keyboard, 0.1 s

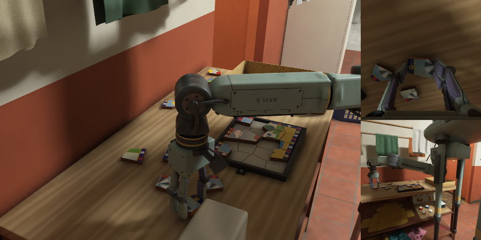R 23 513 602, 0 100 0, -72 0 -70, 58. Base. Camera 560, 0 47 88, 100 0 0

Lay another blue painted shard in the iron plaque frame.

> d9 r4 w15 e11 x6
